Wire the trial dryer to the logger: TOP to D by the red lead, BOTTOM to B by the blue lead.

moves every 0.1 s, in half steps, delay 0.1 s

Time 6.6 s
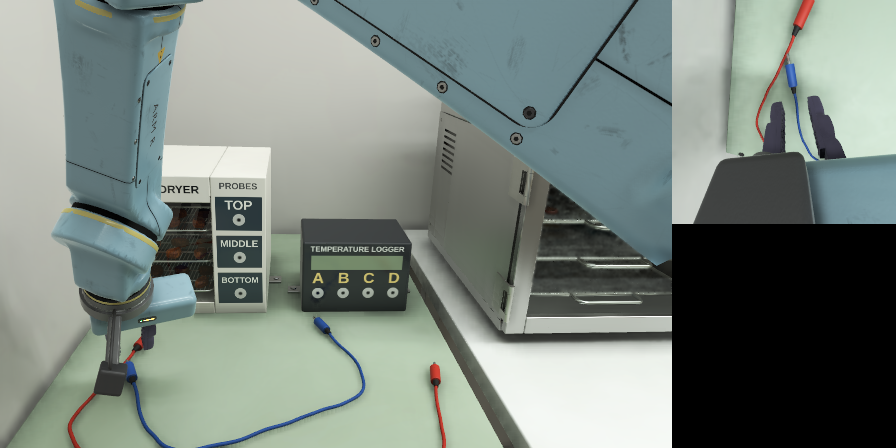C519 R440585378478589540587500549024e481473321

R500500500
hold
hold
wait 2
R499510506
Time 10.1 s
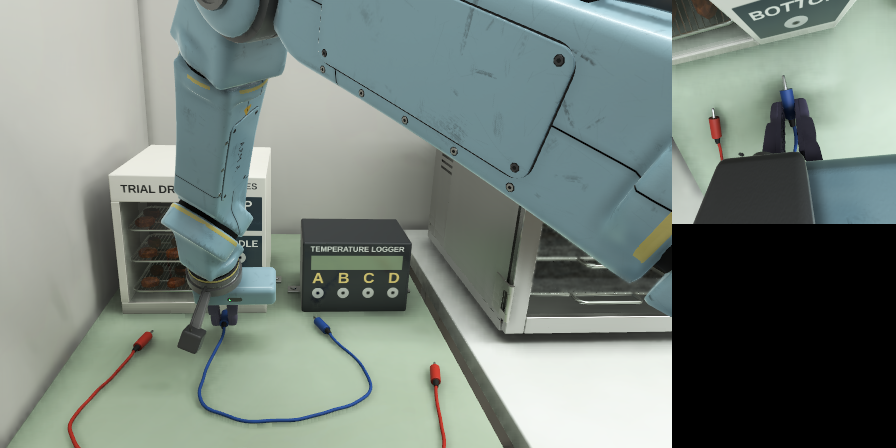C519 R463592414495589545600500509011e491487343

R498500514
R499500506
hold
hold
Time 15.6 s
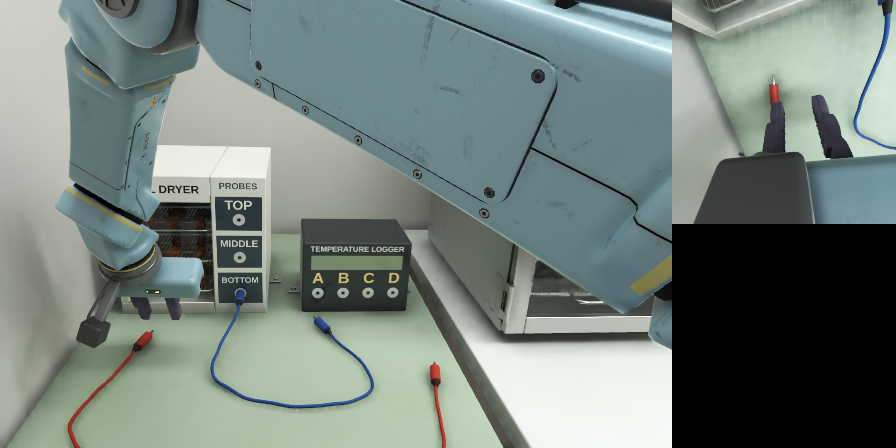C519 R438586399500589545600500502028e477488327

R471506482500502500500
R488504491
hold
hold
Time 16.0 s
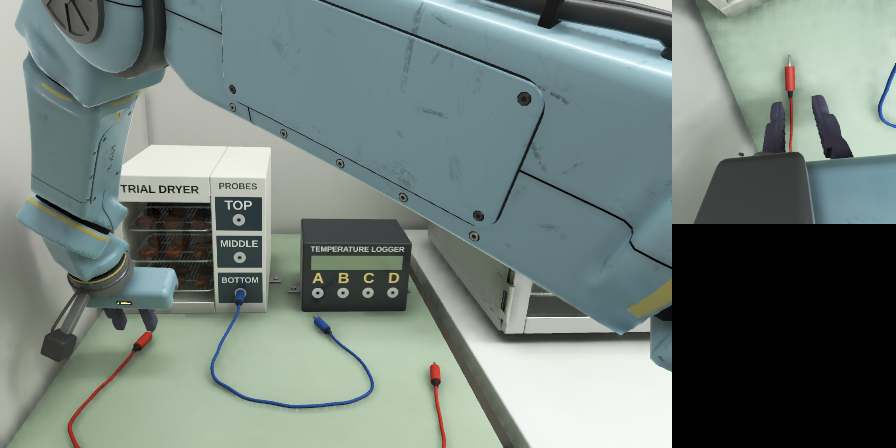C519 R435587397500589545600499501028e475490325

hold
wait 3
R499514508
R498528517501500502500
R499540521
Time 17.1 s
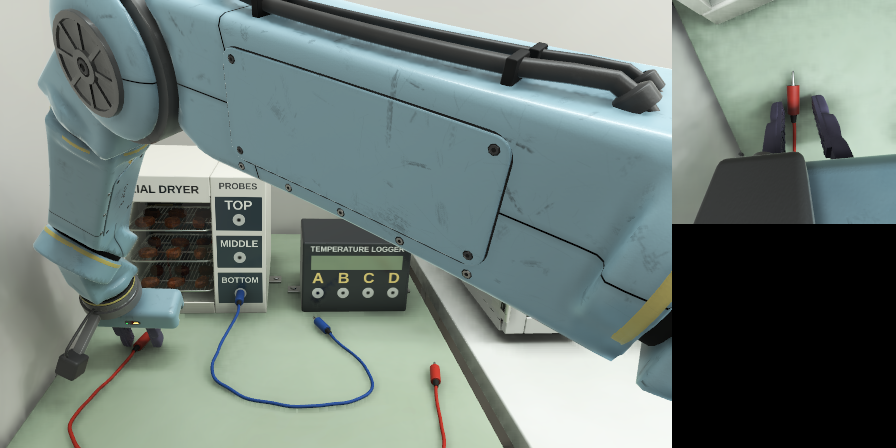C519 R434597402500589545600500501028e475499330

hold
R500502500500500500490
R500502500500500500472
hold
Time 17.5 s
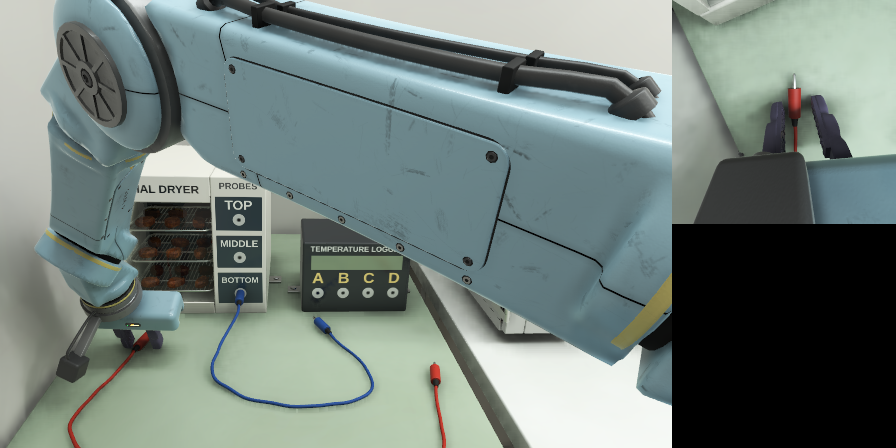C519 R434597403500589545600500501024e475501330

hold
hold
hold
hold
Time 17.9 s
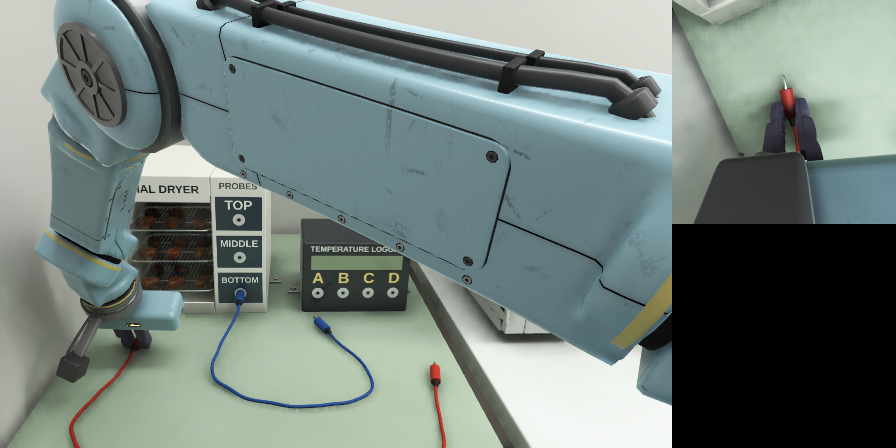C519 R434597403499589545600500501011e475501330

hold
R500482500
R504462502
R519440508500498500500
R541432514500496500500
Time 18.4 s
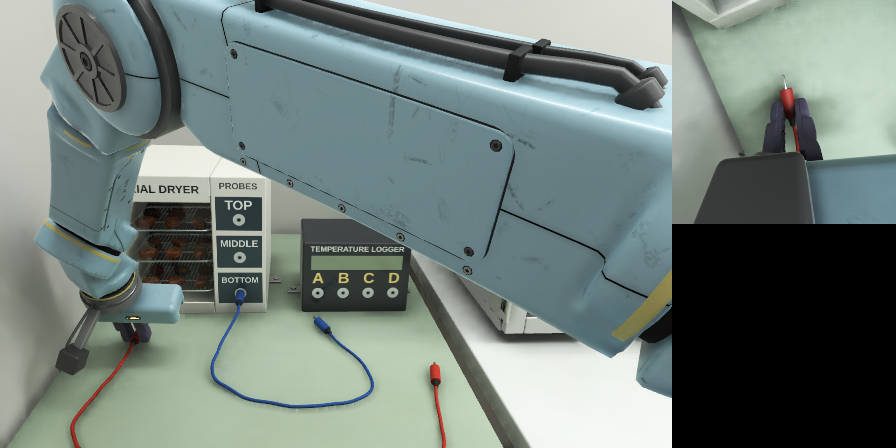C519 R434594403499589545600500501011e475498330

R561428521500494500500
R575432526500494500500
R580436529500494500500
R580438529500494500500
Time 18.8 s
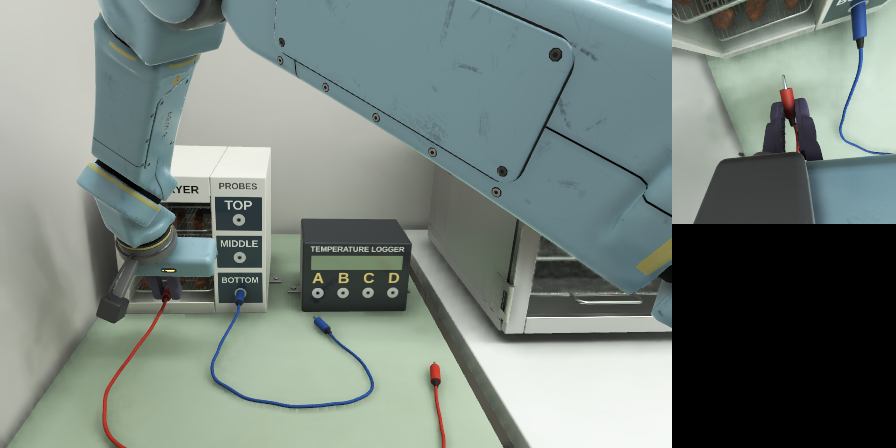C519 R447579407497589545600500505011e484481332

R570440529500494500500
R553450530500496500500
R530464530
R511478524502498499500
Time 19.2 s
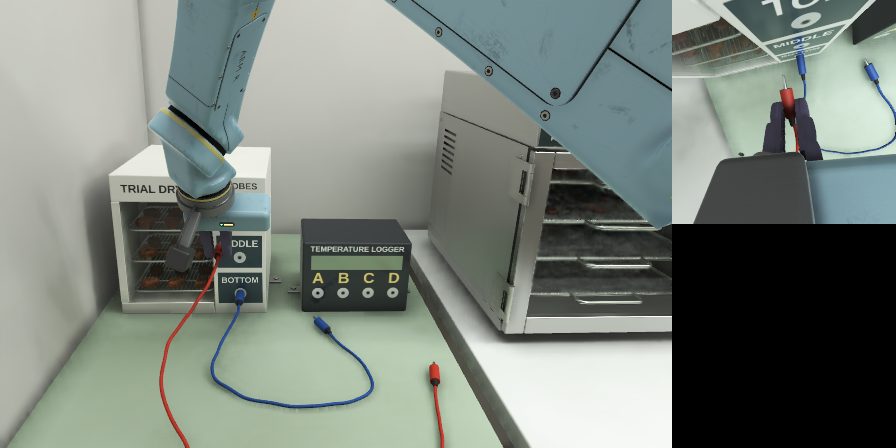C519 R462566414495589545600501509011e497469336

R501490514
R500496503500500500500
R500500500
hold
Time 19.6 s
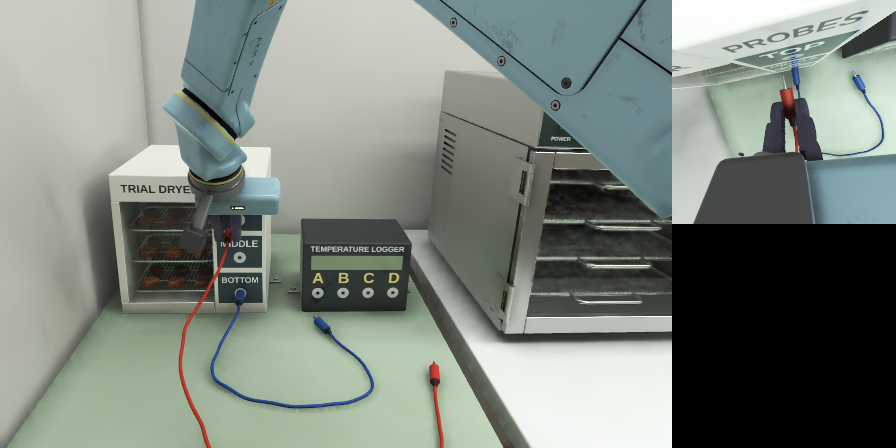C519 R463563417495589546600500510011e499468338

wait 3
R501498502
R505496504
R506494505
R506492505
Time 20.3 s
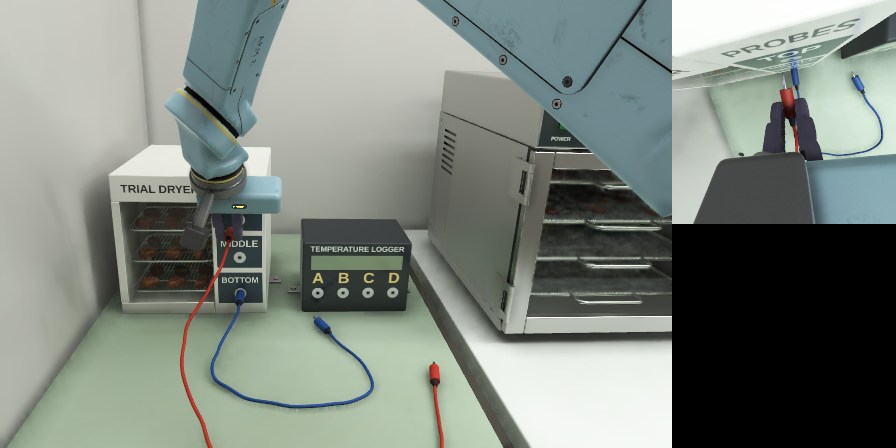C519 R464562418495589546600500510011e500468338

R508492507499502498500
R508492507
R505494506
R505496506
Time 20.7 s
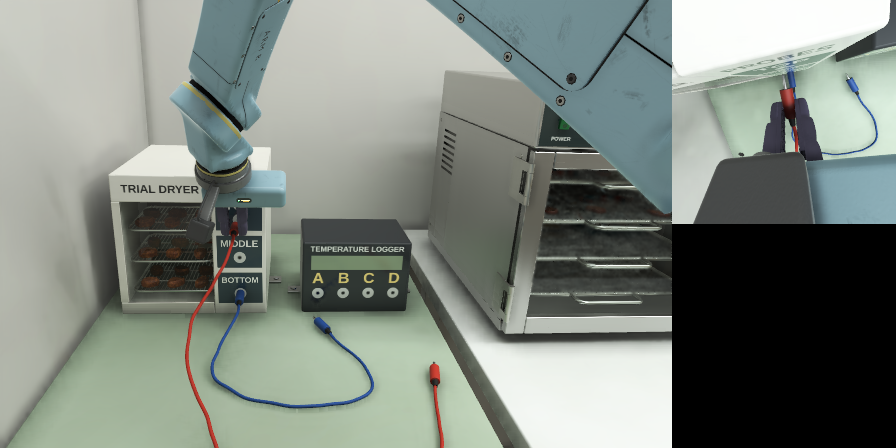C519 R465561419496589545600500509011e501468339

R502498509
R500500510
R499500511
R500500513
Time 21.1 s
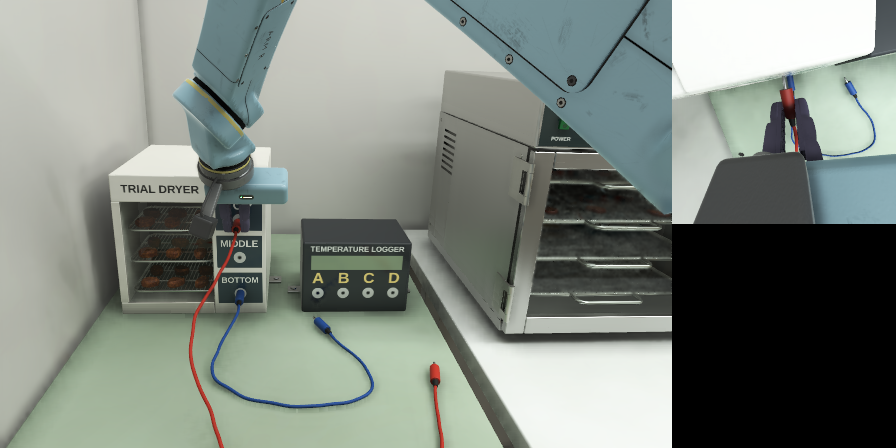C519 R466560421497589545600500509011e501468340

R500500513
R500500513
R498500514
R498498517
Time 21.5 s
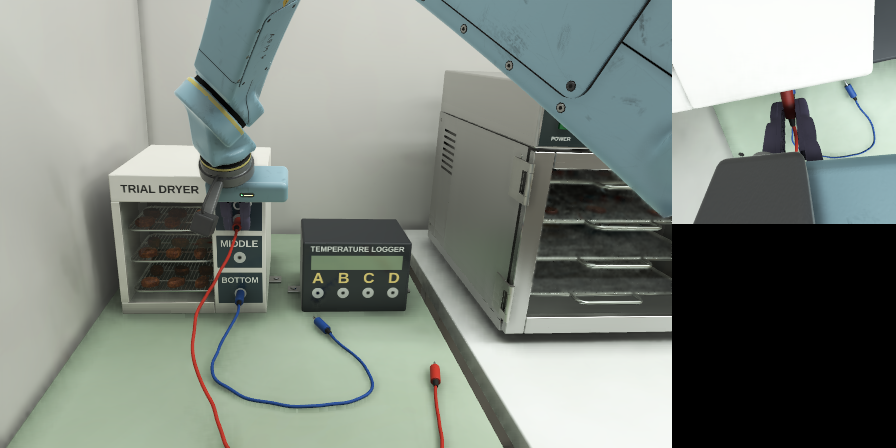C519 R465560422497589545600500508011e502470341

R499498518
R499498521
R499498518
hold
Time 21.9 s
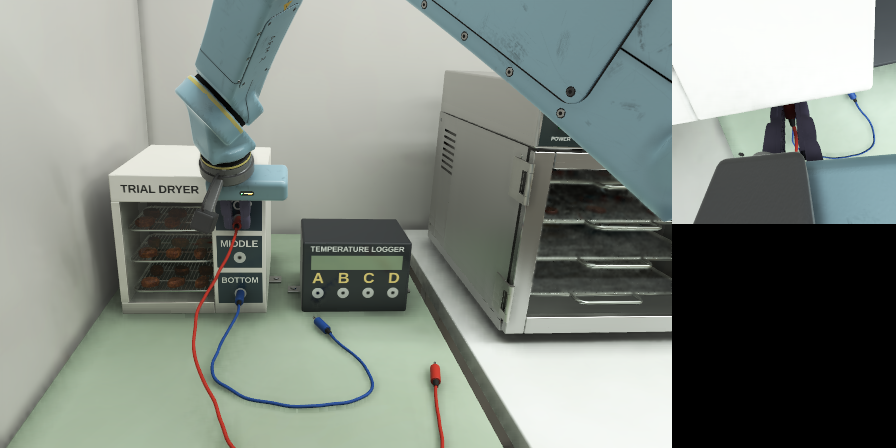C519 R465560423497590544600499508011e502471342

hold
R500500507
R502500499
R502500496
hold
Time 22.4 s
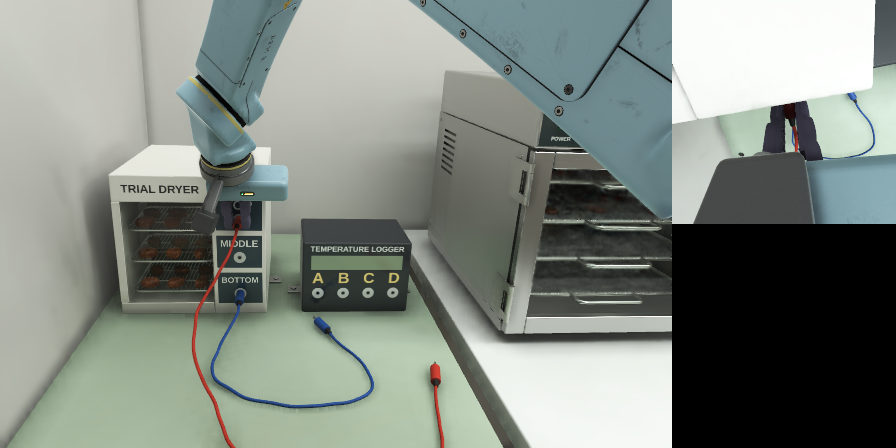C519 R465560424496589545600500509011e502470342

hold
R500500500500500500500
hold
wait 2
R500500500500500500513
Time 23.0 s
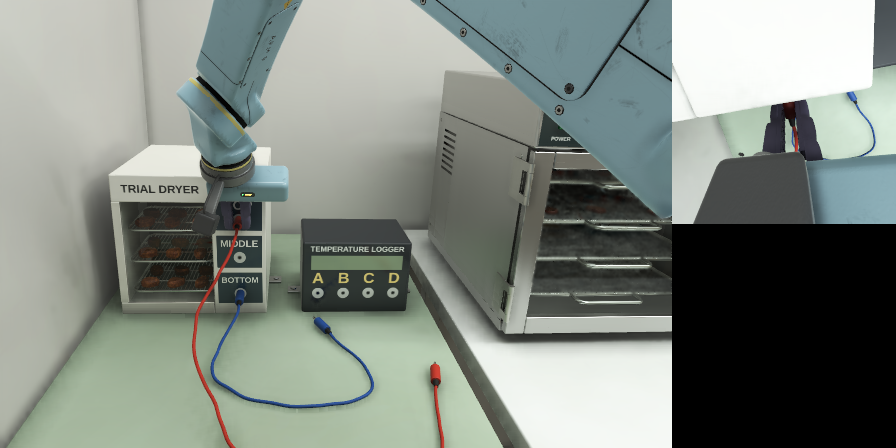C519 R465560424496589545600500509011e502470342

hold
hold
hold
hold
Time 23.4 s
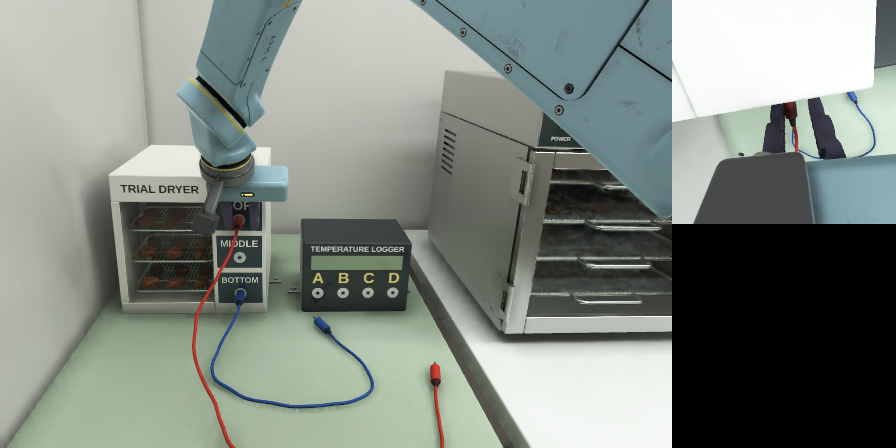C519 R465560423496589545600500509024e502470342

hold
R500482490
R501466479
R524456472
R553458474
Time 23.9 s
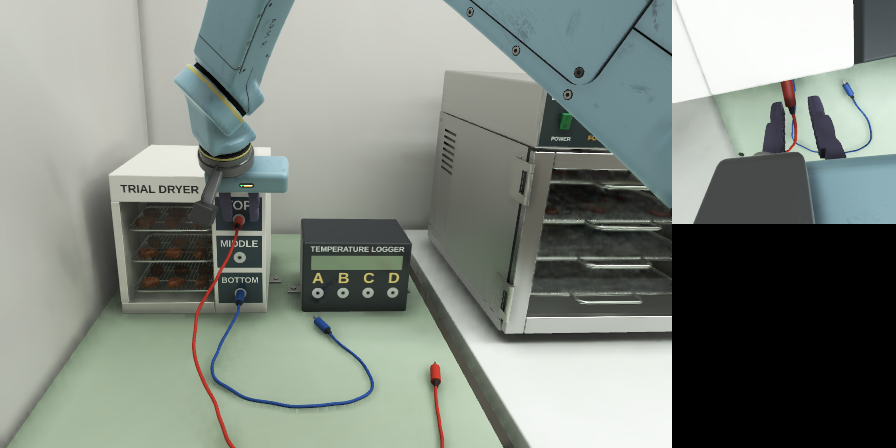C519 R467554420496589545600500509024e504464338

R585474483
R600494486498502501500
R605512480497504500500
R603522467499506498500
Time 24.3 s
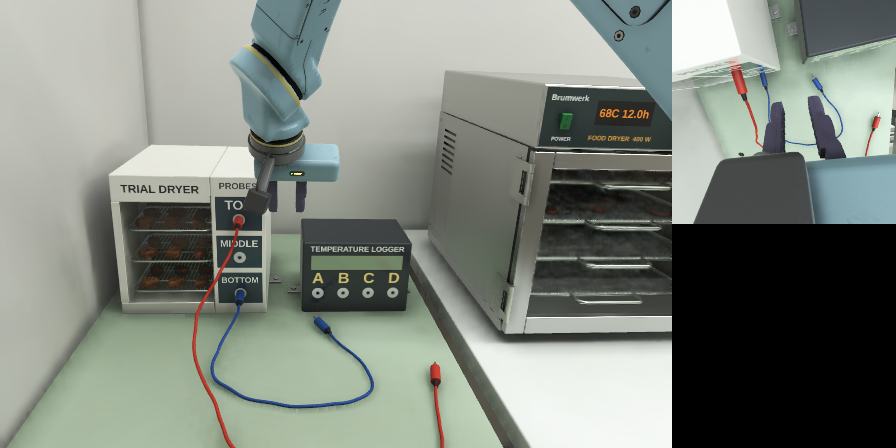C519 R488552416496589545600500508024e515454336

R592534452500508500500
R580542444500510500500
R576546435500512500500
R571548431500512500500
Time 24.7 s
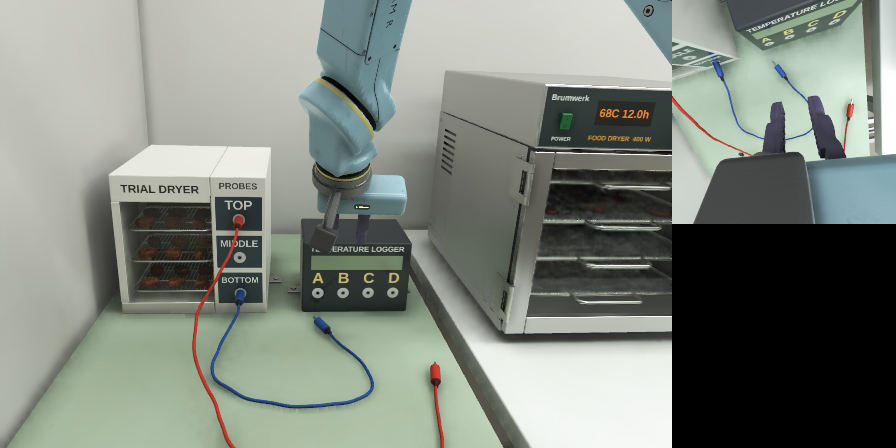C519 R505559406499589545600500502024e517450333

R572550430500512500500
R571552431499512498500
R572554433499512498500
R568558438498512501500
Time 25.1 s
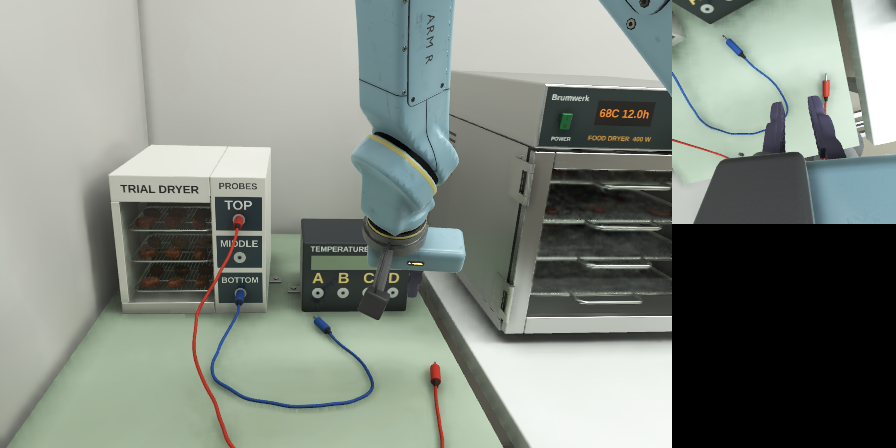C519 R520570391504589545600500492024e512451331

R559560455498510501500
R546562475500508500500
R527552492
R511534504500502500500
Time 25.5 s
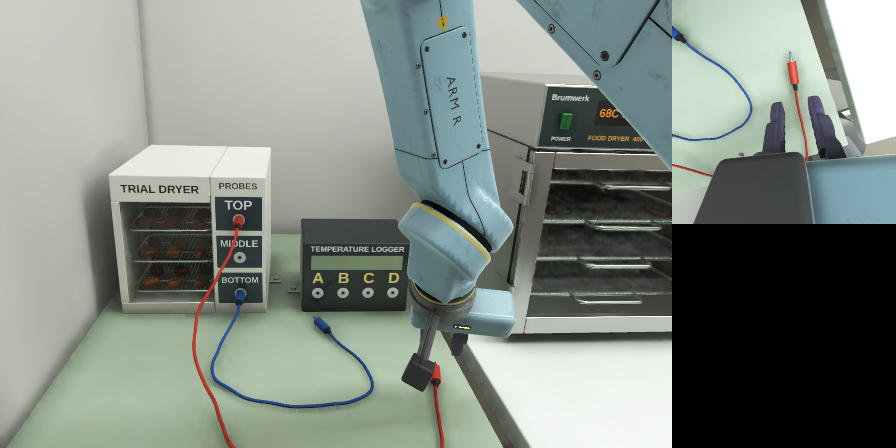C519 R532584382506589545599500486024e509460339

R502516506
hold
hold
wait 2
R500500500
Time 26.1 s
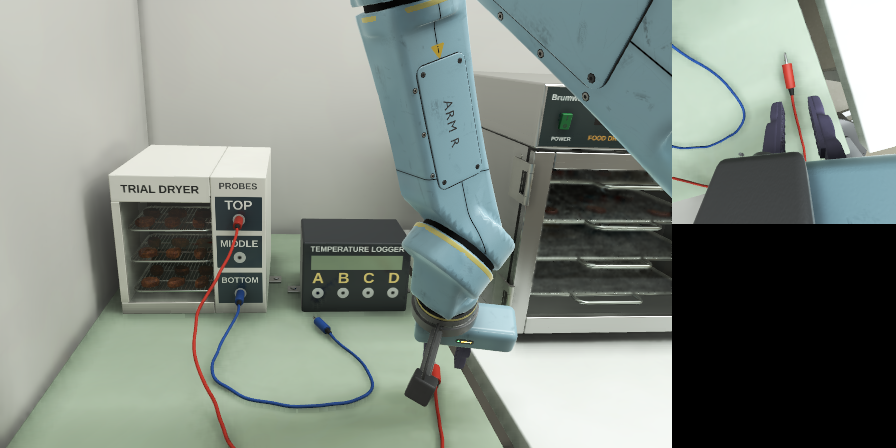C519 R533587383506589545599500485024e509465342

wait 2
R502512509e490516507
R503526520e491530517
R502540526499500498500e495540526
R504544525
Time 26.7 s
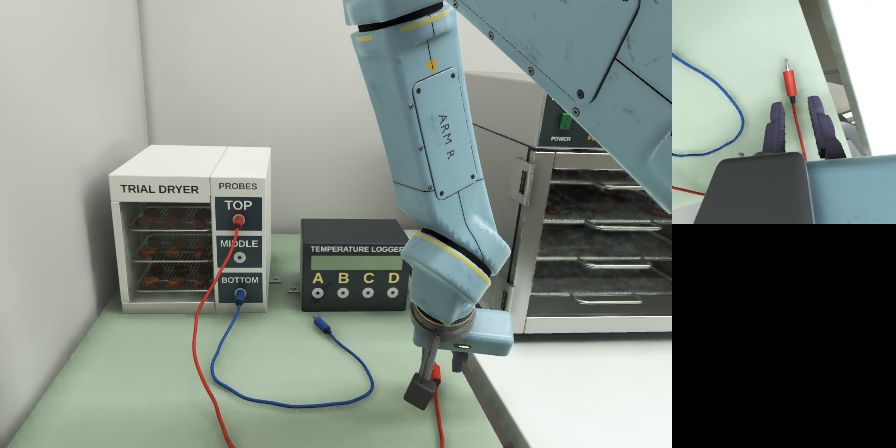C519 R533591386506589545599500485024e507468344

R505536519
R503522513
R501510504
hold
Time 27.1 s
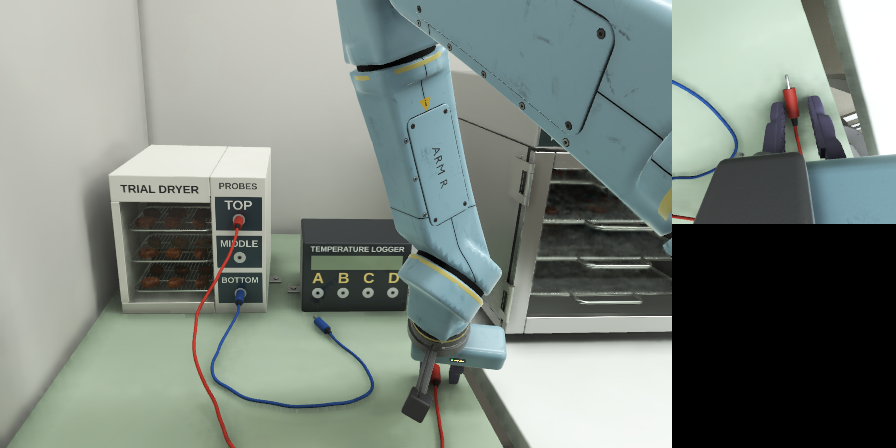C519 R534597390507589544599500485024e508475349

hold
R500500500500502500475
hold
hold
hold
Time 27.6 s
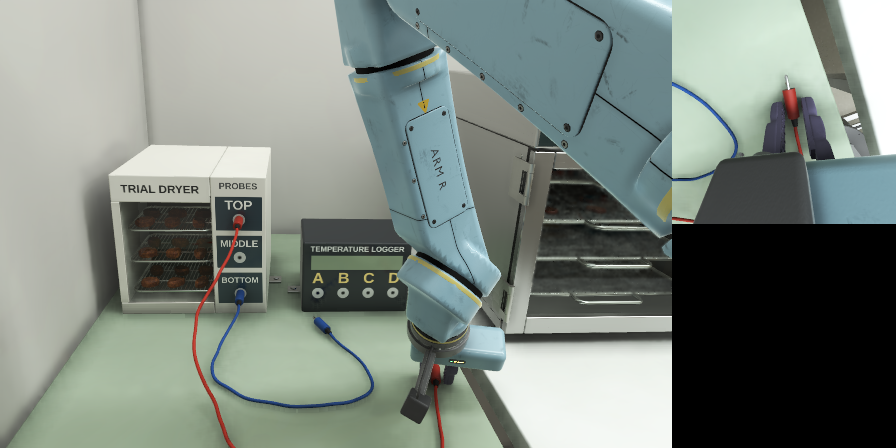C519 R534598390507589544599500484013e507476349

hold
hold
hold
hold
R498484504500498500500
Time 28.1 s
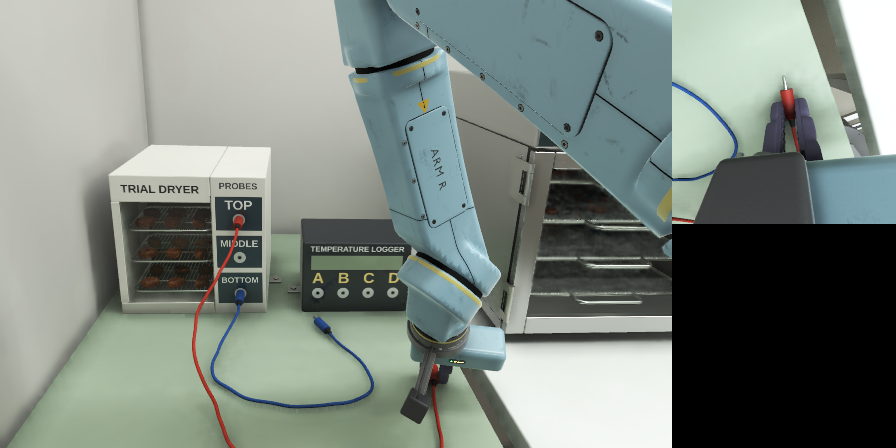C519 R534598390507589544599500484011e507476349

R494468515500496500500
R484472542500488500500
R473486571500480500500
R466494591500474500500
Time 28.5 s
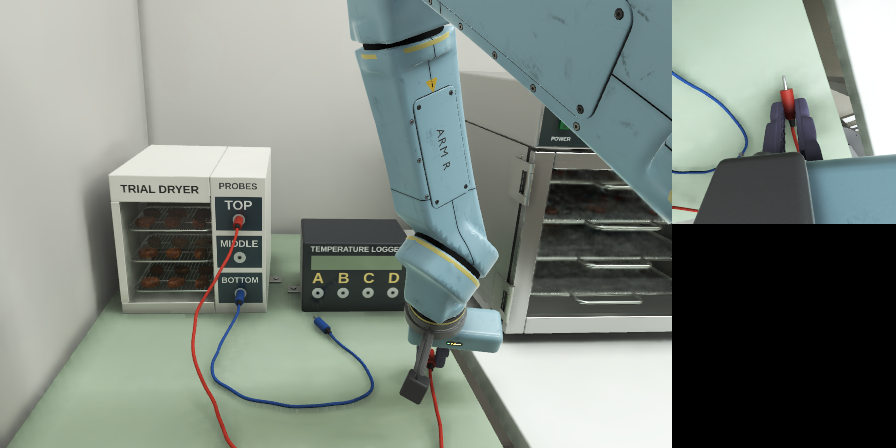C519 R532593394505589545599500489011e510471348

R464498595501474502500
R471502587501480502500
R481502577500486500500
R488500554
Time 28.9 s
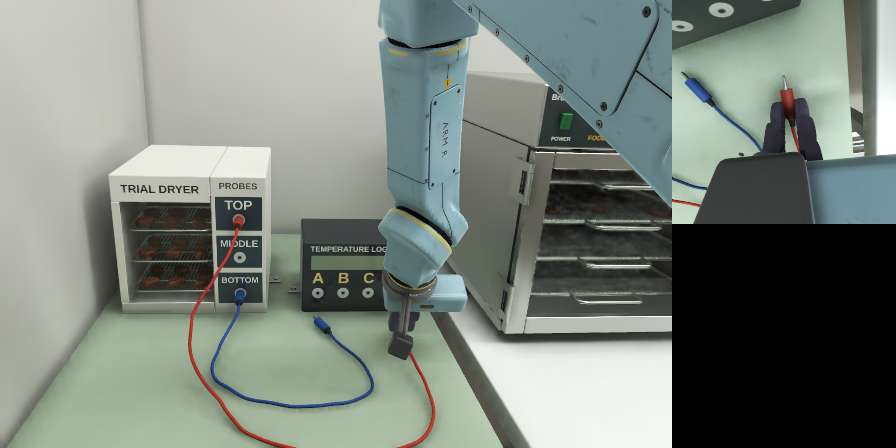C519 R525592414497589545600500507011e521473355

R495502536
R498502517
hold
hold
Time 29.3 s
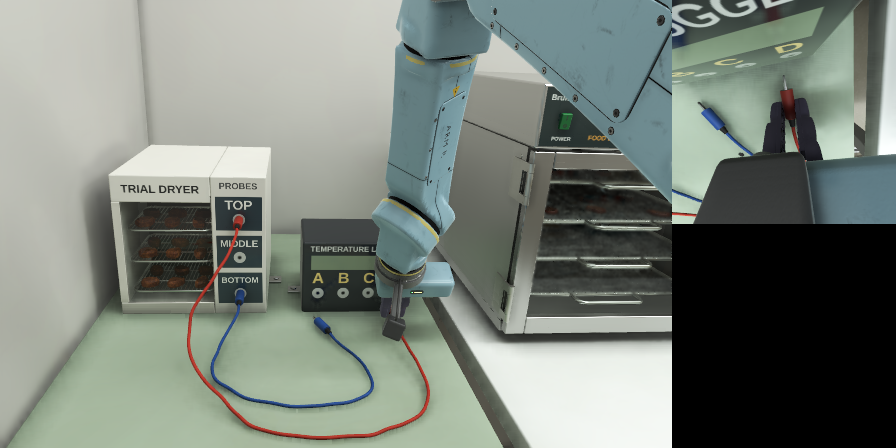C519 R523593423496589545600500509011e527476359

hold
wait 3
R501498502
R504496505
R505494506500498500500
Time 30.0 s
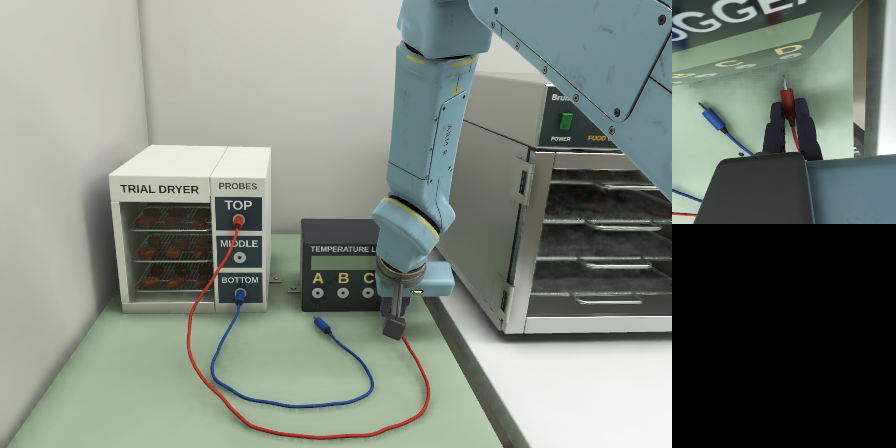C519 R524592423496589545600500509011e527476359

R505494506
R506494508
R506494508
R506494508
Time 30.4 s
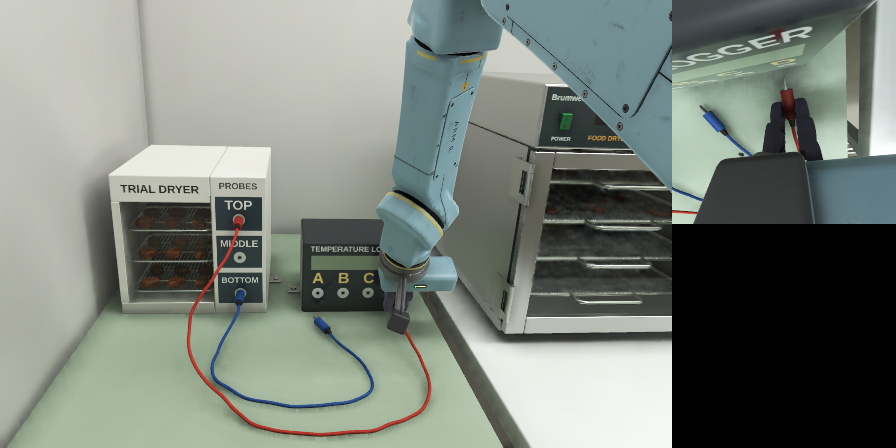C519 R525591424495589545599500510011e530475360

R503494508
R503498510
R500500510
R500500510
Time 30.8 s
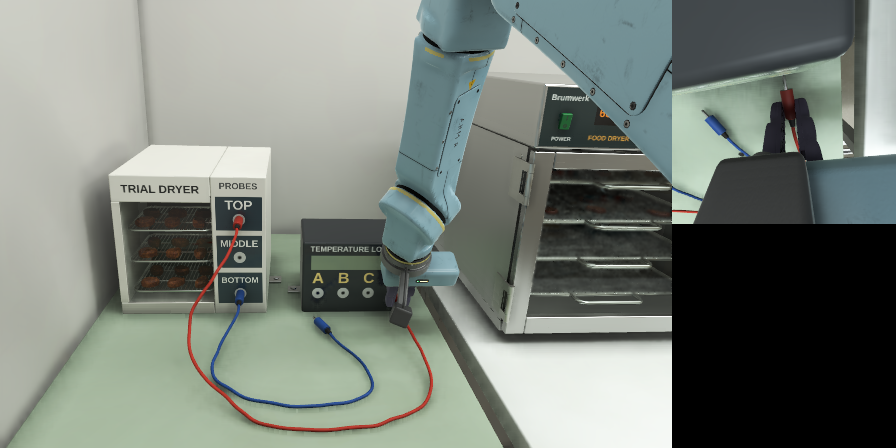C519 R526590426495589545599500510011e532475360

R499500511
R498498514
R498498514
R498498514
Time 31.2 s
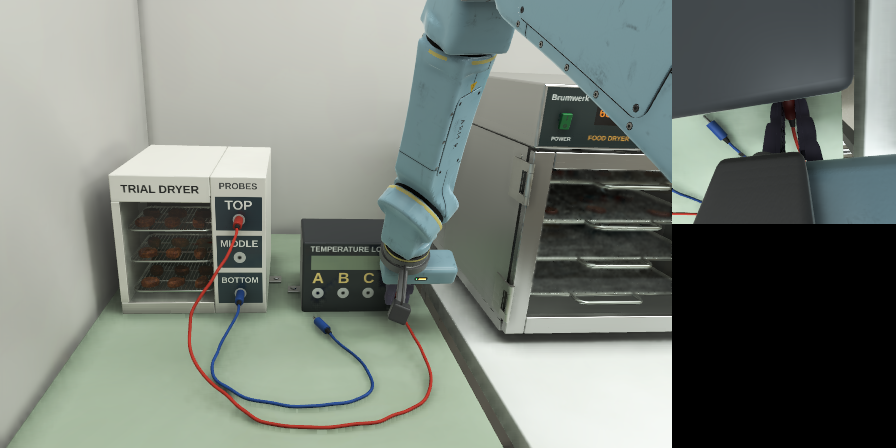C519 R525590428496590544600500510011e534476361

R498498517
R497498520
R497498522
R497498520
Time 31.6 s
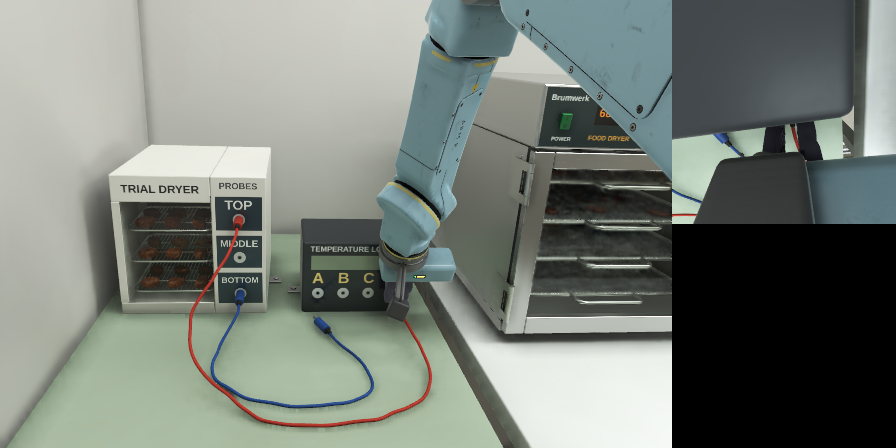C519 R525590429496590543600500509011e536477362

hold
hold
R499498508
R499500498
R499500496
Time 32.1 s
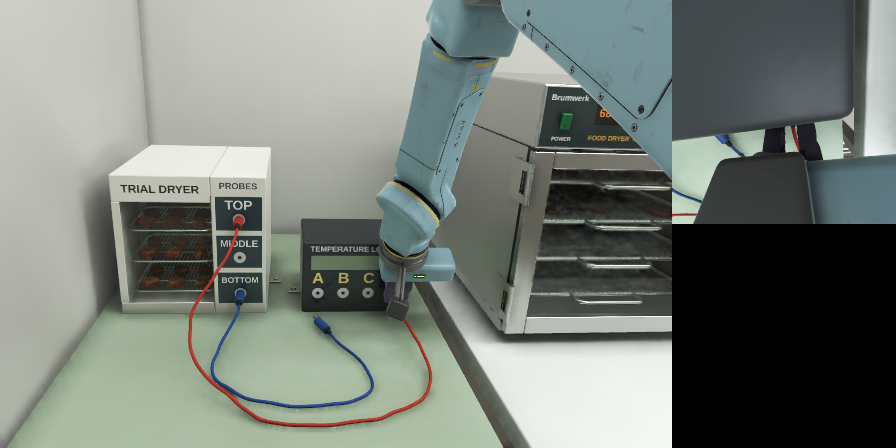C519 R525590429496590544600500510011e535477362

hold
hold
R500500500
hold
